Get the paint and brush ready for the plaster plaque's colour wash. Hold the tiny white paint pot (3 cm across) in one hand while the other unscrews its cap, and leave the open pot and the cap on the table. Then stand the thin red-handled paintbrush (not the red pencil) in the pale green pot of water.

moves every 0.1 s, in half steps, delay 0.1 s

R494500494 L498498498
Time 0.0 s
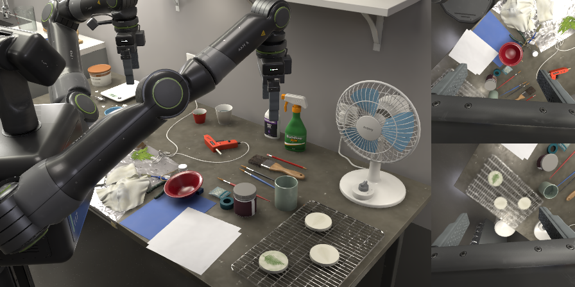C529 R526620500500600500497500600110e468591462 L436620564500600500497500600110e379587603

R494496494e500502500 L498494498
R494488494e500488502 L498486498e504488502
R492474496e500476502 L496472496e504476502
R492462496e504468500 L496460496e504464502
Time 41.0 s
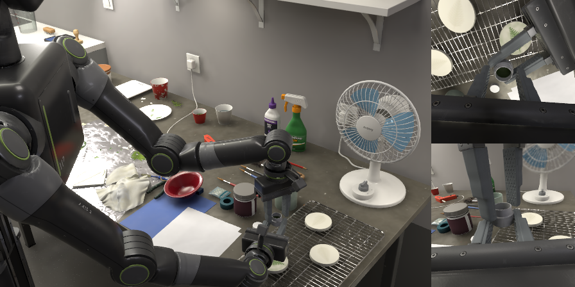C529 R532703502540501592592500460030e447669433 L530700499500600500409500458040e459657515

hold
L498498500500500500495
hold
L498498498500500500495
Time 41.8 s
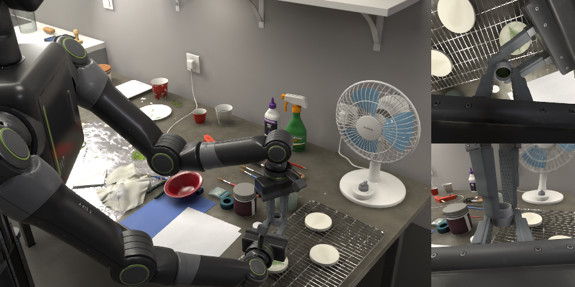C529 R532703502540501592592500460030e447669433 L530700499499600500409499458025e460657515

L498498500500500498500
hold
L498498500
hold
R496496498500500500525
hold
L498498500500500500500
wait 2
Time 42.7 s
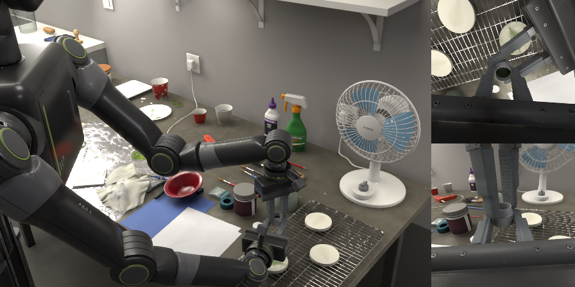C529 R532703502540501592592500460033e447669433 L530700499500600500409500458025e460657515

hold
R494496498 L496498500
R488496486
R483498470
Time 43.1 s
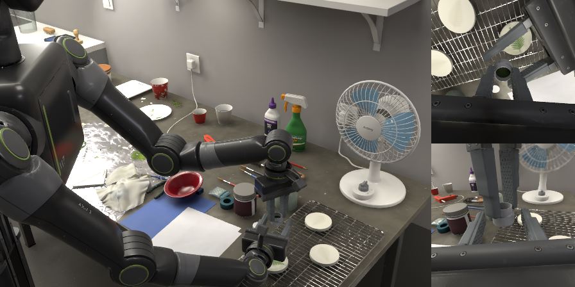C529 R532703502540501592592500460055e447669433 L531700499500600500409500458025e460657515

R475496445
R470490427 L496498502
R468482413 L492498514
R472474407 L485500532500498500500
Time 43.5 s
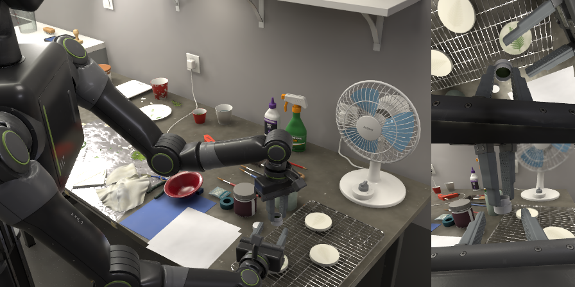C529 R526702489540501592592500460055e434677424 L530700500500600500409500458025e459658516

R476472413 L475502553500496500500
R480474427 L468500573500494500500
R485480448 L462502589500492500500
R491486466 L457502597500492500500
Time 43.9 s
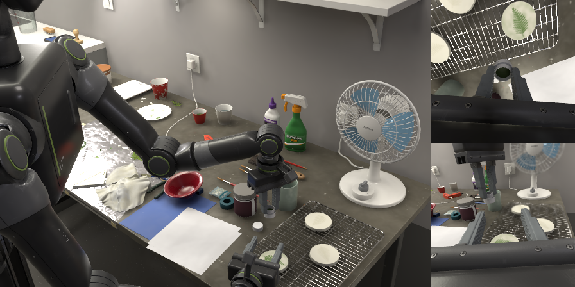C529 R522697472540501592592500460055e428680415 L526700511500600500410500456025e455662522

R494492484 L457502599500492500500
L457502599500492500500
L455502597500494500500
L454502595500494500500
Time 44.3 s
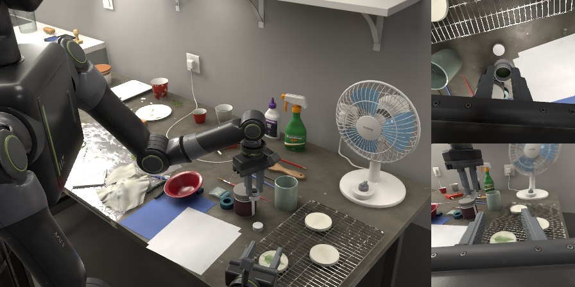C529 R521696467540501592592500460055e427680412 L515701535500600499414500450025e444670543

L450502595500492502500
L448502593500492502500
L446500591500492500500
L442500589500492500500
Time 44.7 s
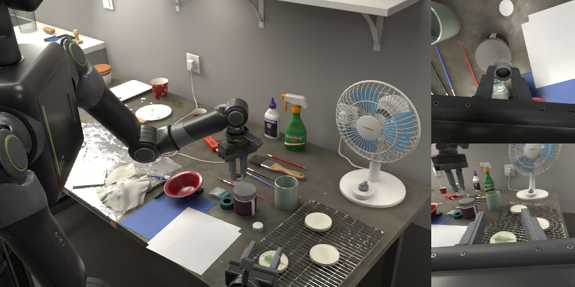C529 R521696467540501592592500460055e427680412 L506702554500600499416499446025e436671558

L440502586500492500500
L438502584502492500500
L436502582502492500500
R498498498 L434500580500494500500
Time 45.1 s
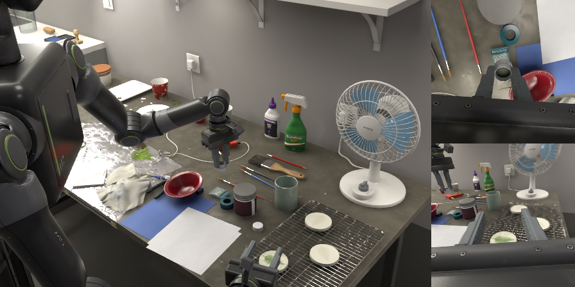C529 R521696467540501592592500460055e427680412 L492703574500600500420500440025e422667577

L430500580500494500500
L428502578500492500500
L428502578500492500500
L430502576500492500500
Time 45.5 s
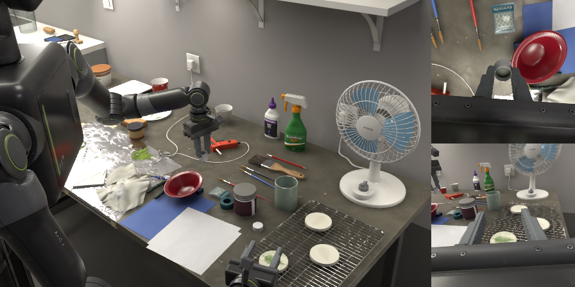C529 R521696467540501592592500460055e427680412 L477703592500600500423500436025e404657595

L432508574500492500500
L436518568500492500500
L453542551500492500500
L469564531502490500500
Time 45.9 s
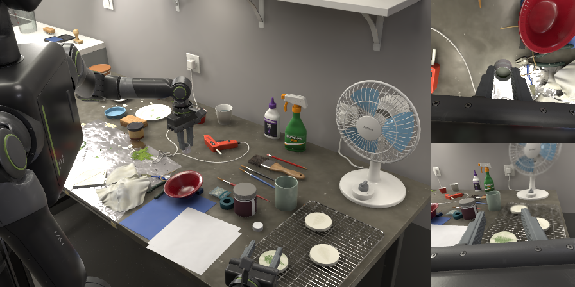C529 R521696467540501592592500460055e427680412 L462706609500600499427499431025e390642606

L484574512502490500500
L494574502500492498500
L500564498500494498500
L498552498502496500500
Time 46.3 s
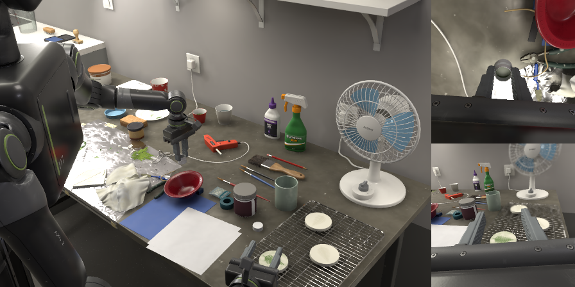C529 R521696467540501592592500460055e427680412 L458724613500600499433499426025e389652599

L498536498
L500522498500500500521
L498508498
hold
